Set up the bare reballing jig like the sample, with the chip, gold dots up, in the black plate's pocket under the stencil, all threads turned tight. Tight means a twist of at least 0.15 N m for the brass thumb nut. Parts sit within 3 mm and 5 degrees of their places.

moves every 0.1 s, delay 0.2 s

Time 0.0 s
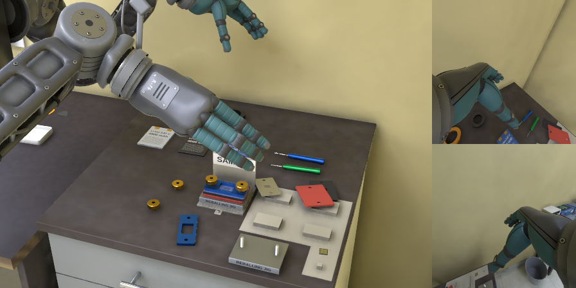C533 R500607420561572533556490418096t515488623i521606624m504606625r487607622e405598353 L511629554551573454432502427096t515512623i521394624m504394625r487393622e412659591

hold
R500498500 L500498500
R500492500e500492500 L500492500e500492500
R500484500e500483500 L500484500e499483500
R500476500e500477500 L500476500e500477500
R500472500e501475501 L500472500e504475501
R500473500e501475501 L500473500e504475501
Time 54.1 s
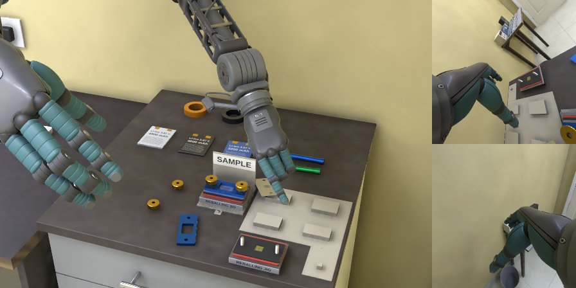C533 R468581369568572511526490404096t515488623i521606624m504606625r487607622e356572337 L523664469537591484491520597070t515511623i515395624m506457574r490460566e465591574

L508504532495478505500
L509506530496479508500
L510508528496480510500
L509510528496481512500
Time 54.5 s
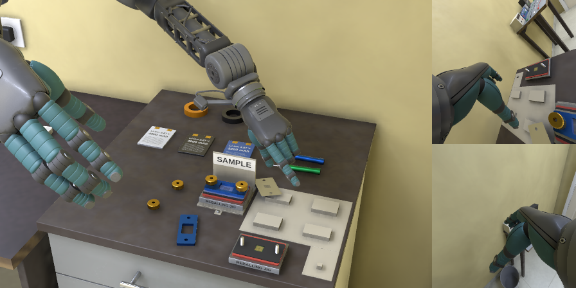C533 R468581369568572511526490404096t515488623i521606624m504606625r487607622e356572337 L525665480537592488464526590071t515512623i515395624m506457574r490460566e447607579

L508515525497483513500
L507518522497485514500
L507519517497488512500
L505519514498491510500
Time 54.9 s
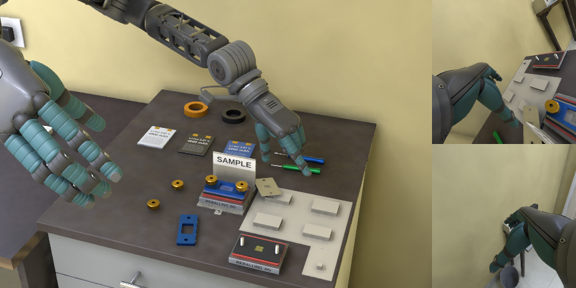C533 R468581369568572511526490404096t515488623i521606624m504606625r487607622e356572337 L528668490527596491441524577071t515512623i515395624m506457574r490460566e440614578

L503519509499495506500
L502516505499497504500
L501510502
hold
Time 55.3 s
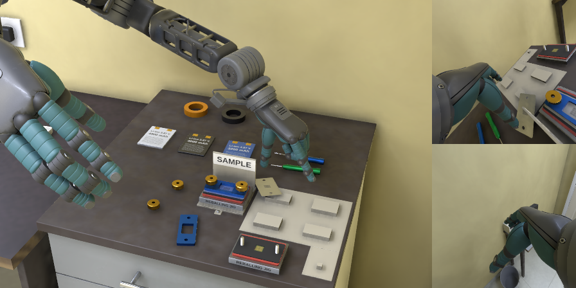C533 R468581369568572511526490404096t515488623i521606624m504606625r487607622e356572337 L530676497512599491426515566071t515512623i515395624m506457574r490460566e440616576

hold
hold
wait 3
L500507501
L499514501500499500500
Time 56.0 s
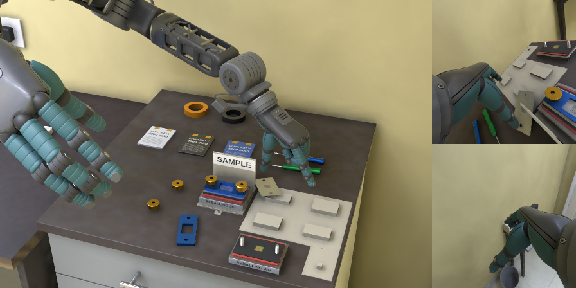C533 R468581369568572511526490404096t515488623i521606624m504606625r487607622e356572337 L531680498510599490425514564071t515512623i515395624m506457574r490460566e441617576

L499516500
L499514499
L501508500
hold
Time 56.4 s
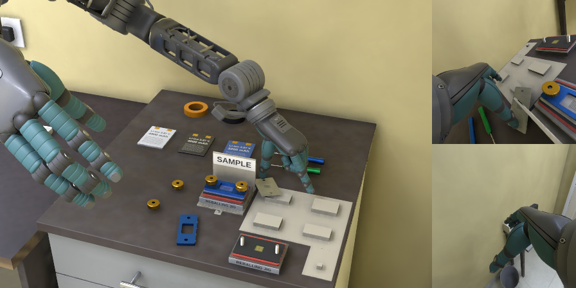C533 R468581369568572511526490404096t515488623i521606624m504606625r487607622e356572337 L530685498510599490424514564071t515512623i515395624m506457574r490460566e440619575

hold
Lt500498501
Lt499498501
hold
L499503500500500500500
L502503501t500498501
L506503502
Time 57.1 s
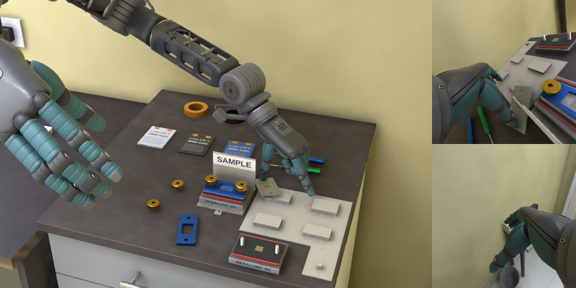C533 R468581369568572511526490404096t515488623i521606624m504606625r487607622e356572337 L531686498510599490424514564071t515512623i515395624m506457574r490460566e440619574

L511502502t500497501
L516502502t498495501
L519502503
L520502503t498494502
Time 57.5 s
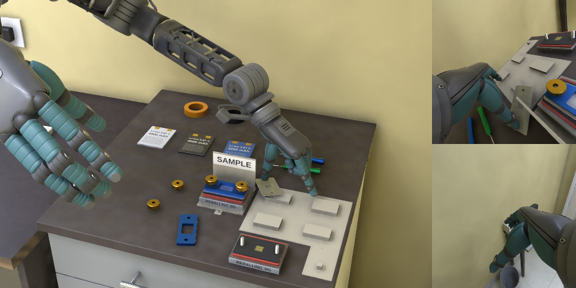C533 R468581369568572511526490404096t515488623i521606624m504606625r487607622e356572337 L533686498509599491424513563073t516514622i515395624m506457574r490460566e443619574

L519503503
L518502503
L514502502
L509502502t498495501
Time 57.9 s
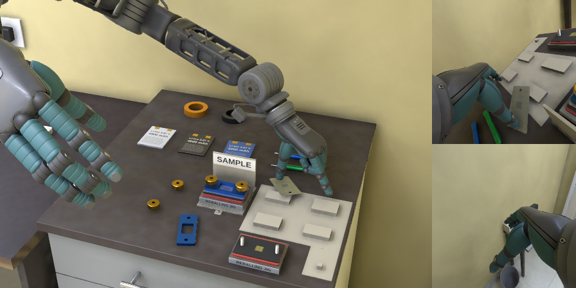C533 R468581369568572511526490404096t515488623i521606624m504606625r487607622e356572337 L540686499509599491424513563072t516513623i515395624m506457574r490460566e449618572

hold
L498500500
L497497500
L498492500
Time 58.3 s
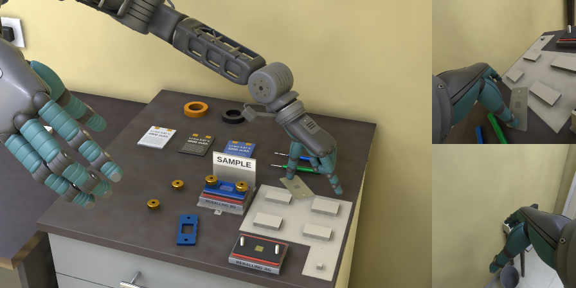C533 R468581369568572511526490404096t515488623i521606624m504606625r487607622e356572337 L545686500509599491424513563070t515511623i515395624m506457574r490460566e452617570

L500488500t500500501
L501486499t501503500
L500488500t501503499
L500491500
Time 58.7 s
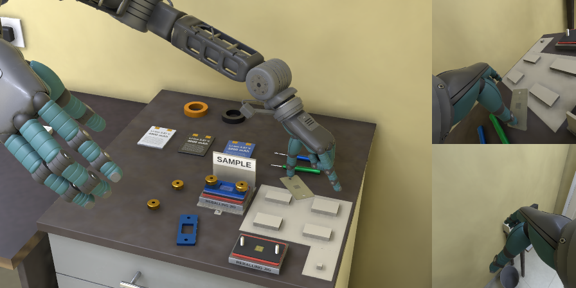C533 R468581369568572511526490404096t515488623i521606624m504606625r487607622e356572337 L544683500510599491424514563067t514508624i515395624m506457574r490460566e451616571

hold
Lt501501500
L500500500
hold
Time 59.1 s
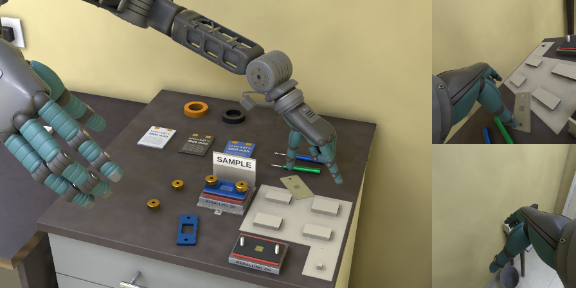C533 R468581369568572511526490404096t515488623i521606624m504606625r487607622e356572337 L544679500510599491424514564070t514510623i515395624m506457574r490460566e451614572

hold
hold
hold
L498494500500496500500t500489501i500511501
L497489500500490500500t500488501
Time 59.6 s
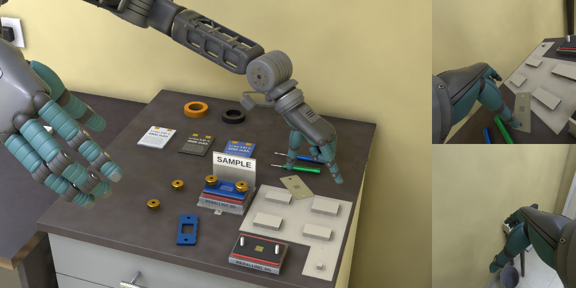C533 R468581369568572511526490404096t515488623i521606624m504606625r487607622e356572337 L544679500510599491424514564070t515511623i515395624m506457574r490460566e451614572

L495487501499484500500t500488500i500512500
L494489501498479501500t500492497i500512490
L493492501498474501500t500490491i500513485
L493494501497471502500t500488483i500510484
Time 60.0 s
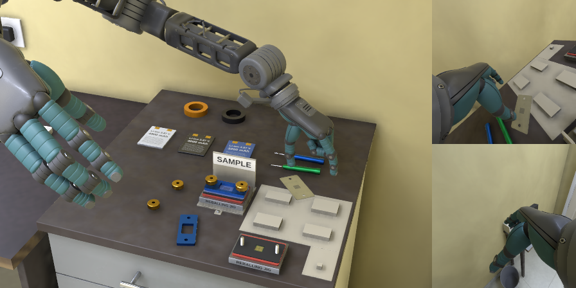C533 R468581369568572511526490404096t515488623i521606624m504606625r487607622e356572337 L543675500511599491415514551051t515498624i515408625m506457574r490460566e447618572

L492498501496469503500t501486493i500504502m500500499r500500499
L492502502496469504500t499500496i500501497m500500501r499500500
L493508501496471505500t499499498i500502498m500499500r499500500
L494512501495473506500t500491496i502512492m500500498r500500499e495520475
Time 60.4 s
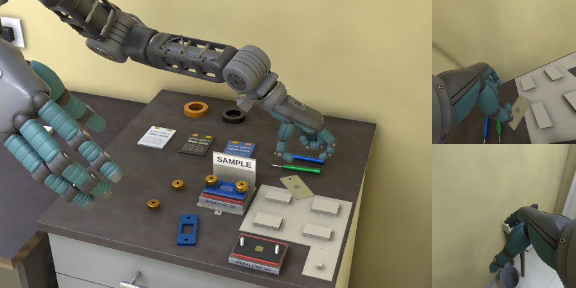C533 R468581369568572511526490404096t515488623i521606624m504606625r487607622e356572337 L540673500511599491402513517031t516485612i515421611m506457574r490460566e438631564

L495515501495477506500t500500497i500499497m499500500r501500500
L495516502497482506500t500497500i500503499m499500500
L497517501498489504500t500505497i499494500m500500502r500500501
L498516501499494502500
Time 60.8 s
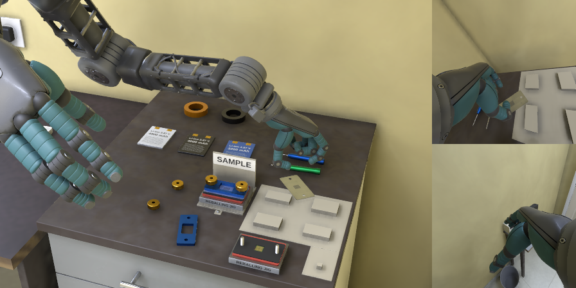C533 R468581369568572511526490404096t515488623i521606624m504606625r487607622e356572337 L537678501507599487403503475025t516481610i516426608m506457573r490460565e435640554

L499510500499497501500
hold
L501500500500500500500
hold
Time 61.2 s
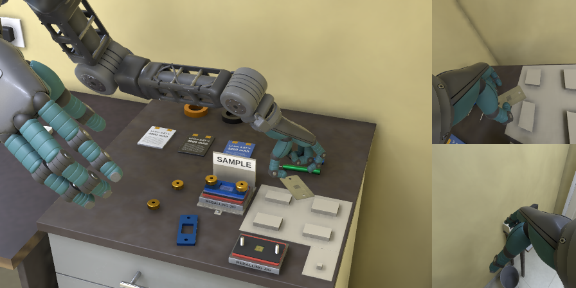C533 R468581369568572511526490404096t515488623i521606624m504606625r487607622e356572337 L536683501504599486406500467030t516484607i516422608m506457575r490460566e434643550

L500500500
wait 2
L500510500
L500519500
L500523500
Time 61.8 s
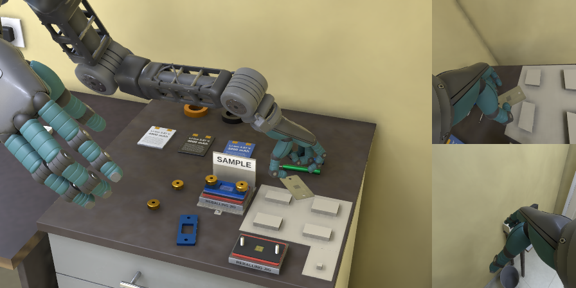C533 R468581369568572511526490404096t515488623i521606624m504606625r487607622e356572337 L537683501505599486406500467030t516485607i516422608m506457575r490460566e434643550

L500519500
L501511500
hold
hold
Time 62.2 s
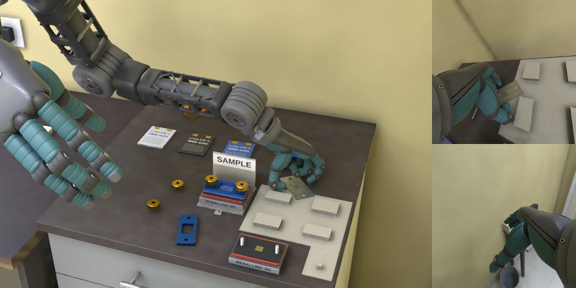C533 R468581369568572511526490404096t515488623i521606624m504606625r487607622e356572337 L537691501505599486406500467030t516485607i516422608m506457575r490460566e433644548

hold
Lt501495500i501504500
hold
Li501505500
Lt501495500i500505500
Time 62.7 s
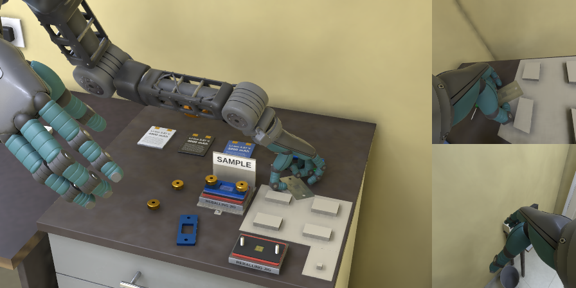C533 R468581369568572511526490404096t515488623i521606624m504606625r487607622e356572337 L537691501504599486406499467029t516484607i516423608m506457575r490460566e433644548

hold
hold
Lt500501500i500502499
Lt500498500i501504498m500500498r500500499
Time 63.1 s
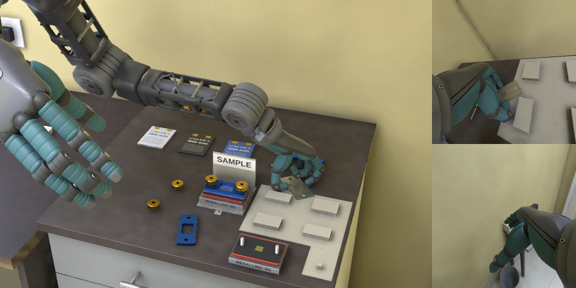C533 R468581369568572511526490404096t515488623i521606624m504606625r487607622e356572337 L537691501504599486406499467023t516480606i517428608m506457575r490460566e433644548

Lt500495499i501507497m500500497r500500497
L498504500t500494499
L499503500m500500497r500500497
L499501500m500500497r500500497
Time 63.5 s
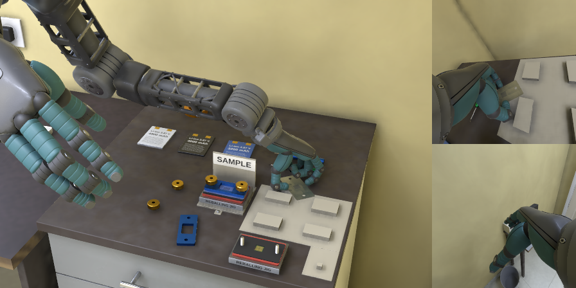C533 R468581369568572511526490404096t515488623i521606624m504606625r487607622e356572337 L537691501504599486406500467023t516480606i517428608m506456572r490460564e433644548

L499498500m500500497
L499494500m500500497r500500497
L500491500
L501489500m500500497r500499497
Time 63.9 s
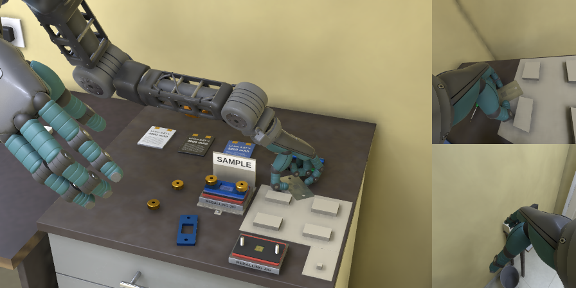C533 R468581369568572511526490404096t515488623i521606624m504606625r487607622e356572337 L537691501504599486406499467023t517480607i517428608m506456569r490460561e433644548

L501489501
L500490500m500500497r500499498
L500493500
L500496500m500499498r500499499
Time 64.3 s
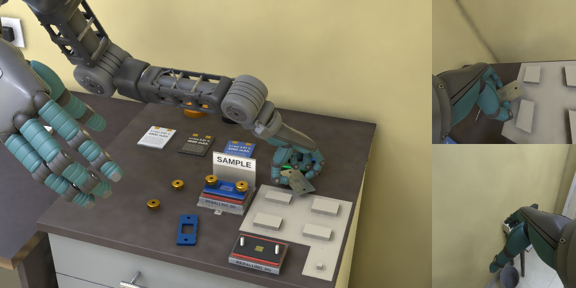C533 R468581369568572511526490404096t515488623i521606624m504606625r487607622e356572337 L537687501505599486406500467023t517480607i517428608m506456566r490459558e433644548

hold
hold
Lm500499499r500499499
hold
hold
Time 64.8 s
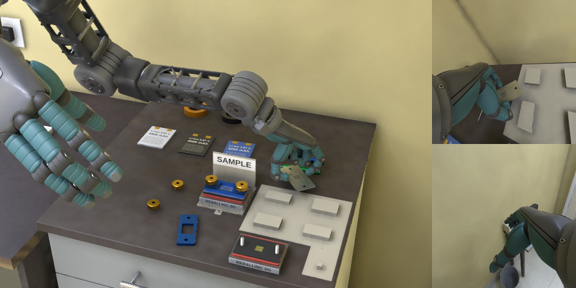C533 R468581369568572511526490404096t515488623i521606624m504606625r487607622e356572337 L537685501505599486406500467024t517480607i517428608m506455563r490457556e433644549

L499487497501503498500e501496507
L497475493501508496500e501493512
L493468486502516492500e496490519
L489471480504523488500e492487523
L486476474506529485500e492484526
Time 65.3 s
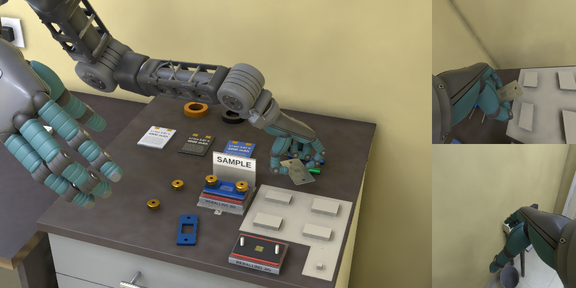C533 R468581369568572511526490404096t515488623i521606624m504606625r487607622e356572337 L536679499507599487403504474024t517480607i517428608m506455563r490457556e434642551

L486482472507531484500e495481527
L487486472508532484500
L487489472508533486500
L487493471508535491500
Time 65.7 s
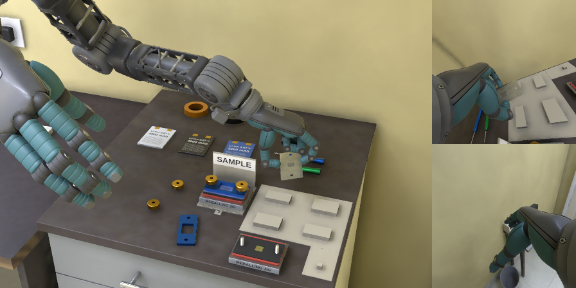C533 R468581369568572511526490404096t515488623i521606624m504606625r487607622e356572337 L531669489524597489404525515024t517480607i517428608m506455563r490457556e431636561

L487495470509536495500
L488496470509536497500
L489498470509536498500
L490501473508532499500
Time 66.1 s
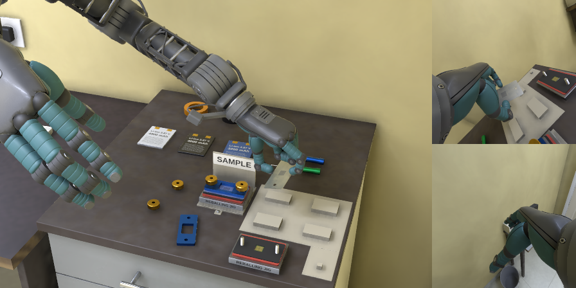C533 R468581369568572511526490404096t515488623i521606624m504606625r487607622e356572337 L525666477530595488428531561024t517480607i517428608m506455563r490457556e440623572

L492502477507528500500
L492503481506525502500e542456487
L496503486506521504500e529475486
L497503488506518506500e517498486
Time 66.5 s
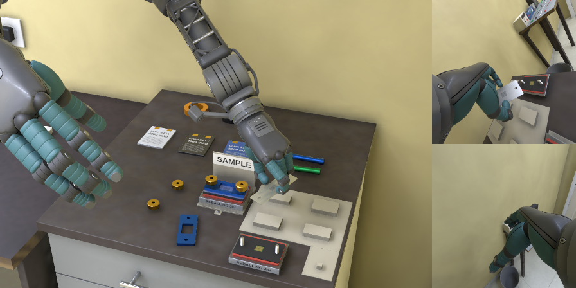C533 R468581369568572511525490404096t515488623i521606624m504606625r487607622e356572337 L521667466526596486462523589024t517480607i517428608m506455563r490457556e461600573

L497503488506517507500e510513485
L495505485506519508500
L494509480508524512500
L492513475510529516500
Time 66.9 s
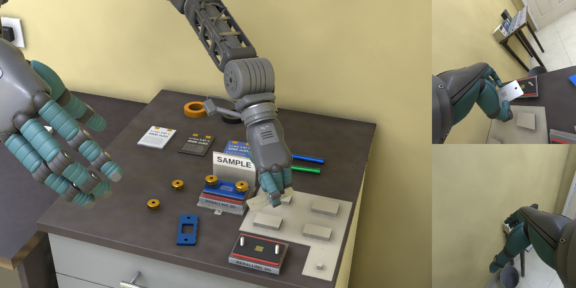C533 R468581369568572511526490404096t515488623i521606624m504606625r487607622e356572337 L519669462515598489485513598024t517480607i517428608m506455563r490457556e470596568

L492518473511530517500
L493522476510527516500
L495524484507519511500
L497521492504510506500
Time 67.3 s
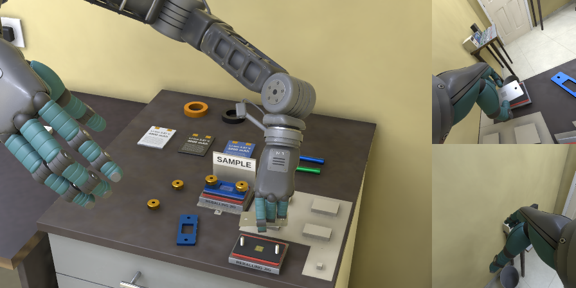C533 R468581369568572511525490404096t515488623i521606624m504606625r487607622e356572337 L515675453492600501522500598024t517480607i517428608m506455563r490457556e475613550

L498513499502504502500
hold
Lt499494498
hold
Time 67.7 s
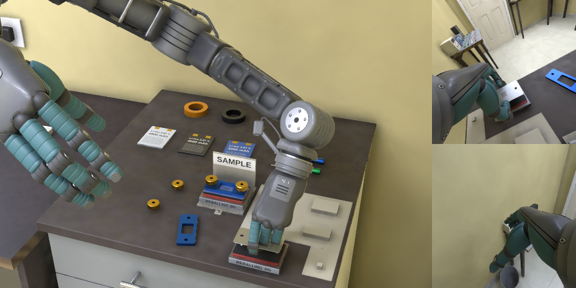C533 R468581369568572511526490404096t515488623i521606624m504606625r487607622e356572337 L514682449485599508536498593024t517480607i517428608m506455563r490457556e478620535

hold
hold
hold
L501501501499498500500
L501503501499497501500
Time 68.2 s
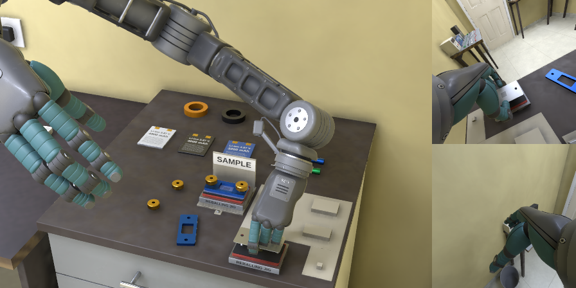C533 R468581369568572511526490404096t515488623i521606624m504606625r487607622e356572337 L514682450485599508536498593024t516480607i517428608m506455563r490457556e478620535

L501503501
L500502500
L500501500
L500502501
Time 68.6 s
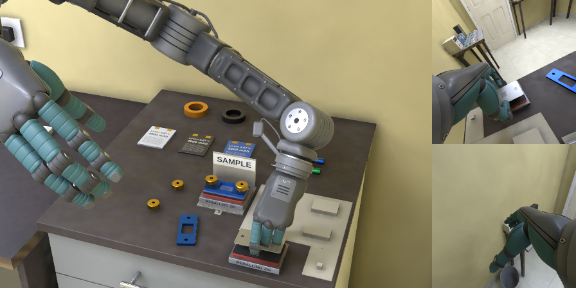C533 R468581369568572511526490404096t515488623i521606624m504606625r487607622e356572337 L514683450484598507533499594024t516480607i517428608m506455563r490457556e477620536

L501501500
hold
L500501499
hold
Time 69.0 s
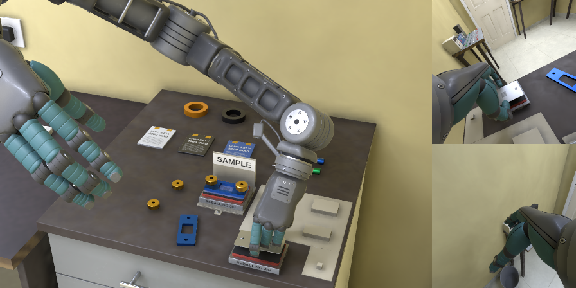C533 R468581369568572511526490404096t515488623i521606624m504606625r487607622e356572337 L514683450484598507533499594024t516480607i517428608m506455563r490457556e477620536

hold
L499500501
L500501501
L500502500
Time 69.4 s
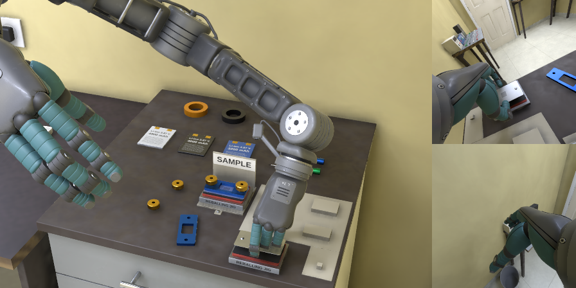C533 R468581369568572511526490404096t515488623i521606624m504606625r487607622e356572337 L514683450484598507533499594024t516480607i517428608m506455563r490457556e477620535

hold
hold
hold
hold
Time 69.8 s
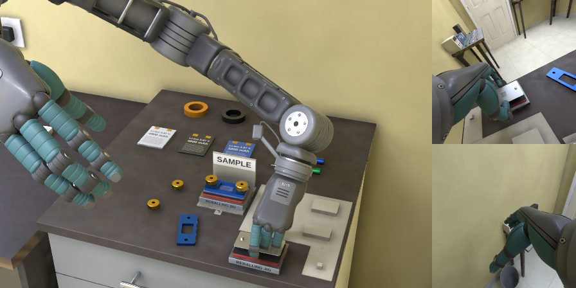C533 R468581369568572511526490404096t515488623i521606624m504606625r487607622e356572337 L514684450484598507533499594024t516480607i517428608m506455563r490457556e477620535

hold
L501502500499499501500
L501504501499499502500
L500506501499499502500
L500506500
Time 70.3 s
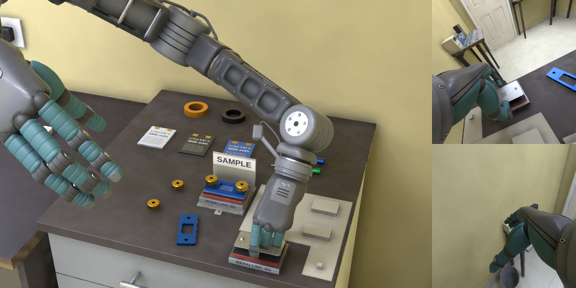C533 R468581369568572511526490404096t515488623i521606624m504606625r487607622e356572337 L514684450483598506533500594024t516480607i517428608m506455563r490457556e477621535

L500505500
L500504500
hold
hold
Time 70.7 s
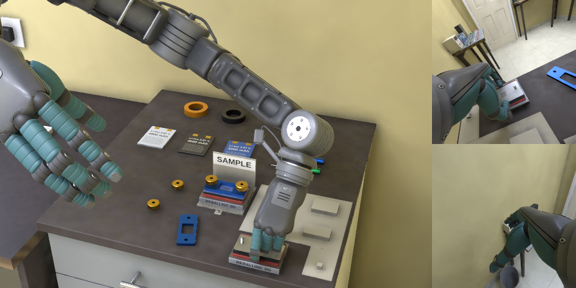C533 R468581369568572511526490404096t515488623i521606624m504606625r487607622e356572337 L514686450482598505532501595024t516480607i517428608m506455563r490457556e476622534

hold
Lt500497499i501504499
L501500500t501500500i500501500
Lt500502500i500498500
L500499500t499504500i499496500
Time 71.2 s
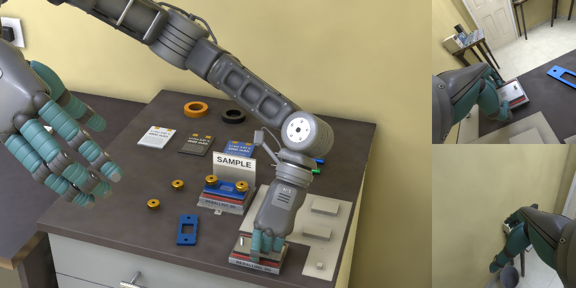C533 R468581369568572511526490404096t515488623i521606624m504606625r487607622e356572337 L514687450482598505532501595024t516480607i517428608m506455563r490457556e476622534

L500497500
L500496500t500502500m500501503r500501502
L500494500m500501506r500501505
L500492500t501499500r500501505
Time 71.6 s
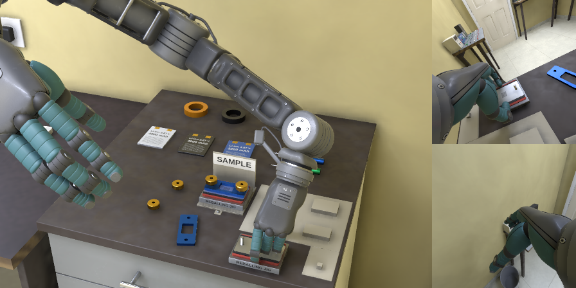C533 R468581369568572511526490404096t515488623i521606624m504606625r487607622e356572337 L514686450482598505532501595028t515483607i516425608m506455563r490457556e476622534

L500491500m500500506r500501505
L500490500m500500505r500501505
L500492500m500501505r500501505
L500493500
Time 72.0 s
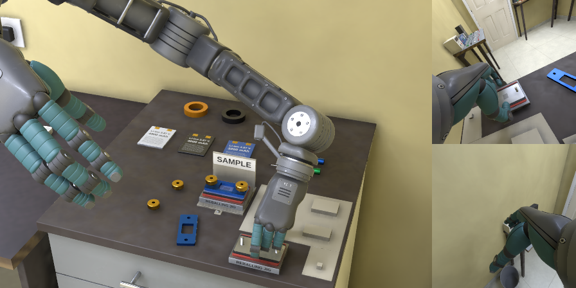C533 R468581369568572511526490404096t515488623i521606624m504606625r487607622e356572337 L514683450482598505532501595028t516483607i516424608m506456569r490458561e477621535

hold
hold
hold
hold
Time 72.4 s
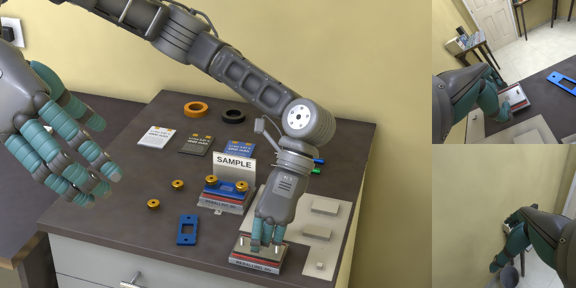C533 R468581369568572511526490404096t515488623i521606624m504606625r487607622e356572337 L514681450482598505532501595027t516483607i516424608m506457574r490459566e477620536

hold
L495496503497505494500t500499500i500501500
L488492507494511487500
L480492512491518479500
L475494515490523474500
L470496516492529475500
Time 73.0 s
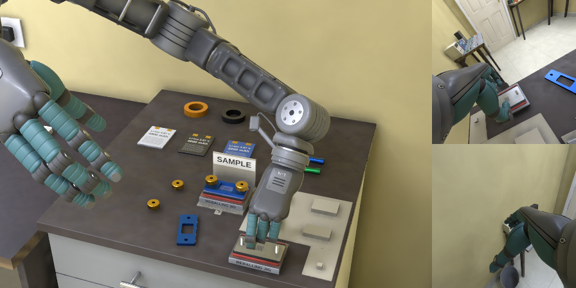C533 R468581369568572511526490404096t515488623i521606624m504606625r487607622e356572337 L513680450487599503536502593027t516482607i516424608m506457574r490459566e476619541

L468498517496532480500
L468499517502534488500
L468501518508535494500
L470502516513535501500
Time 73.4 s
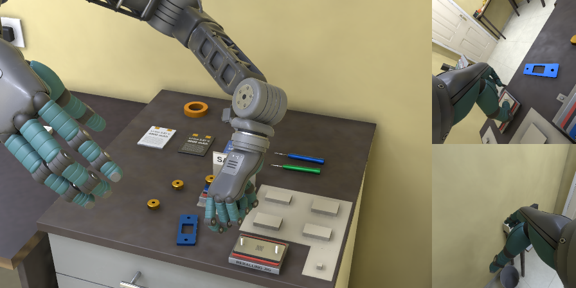C533 R468581369568572511526490404096t515488623i521606624m504606625r487607622e356572337 L502677457522597488570493571026t516482607i516425608m506457574r490459566e472612555

L472503515517533507500
L475506512520529513500
L478508511521525516500
L484510507517519514500
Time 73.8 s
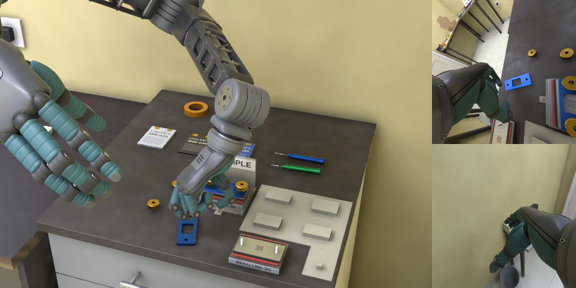C533 R468581369568572511526490404096t515488623i521606624m504606625r487607622e356572337 L489678464518598493595485528026t516482607i516425608m506457574r490459566e474612552

L490511505512513509500
L495508503507506505500
hold
hold
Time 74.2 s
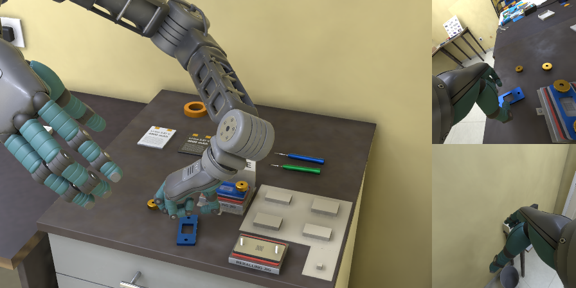C533 R468581369568572511526490404096t515488623i521606624m504606625r487607622e356572337 L482682468502599512600499498026t516482607i516425608m506457574r490459566e476619539

hold
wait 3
L500506500
L500512500
L500517500
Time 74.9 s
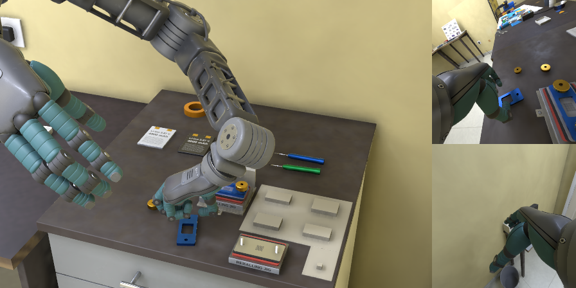C533 R468581369568572511526490404096t515488623i521606624m504606625r487607622e356572337 L481683469500599515600501496026t516482607i516425608m506457574r490459566e477620538

L500518499
L500516500
L500512500
L500506500
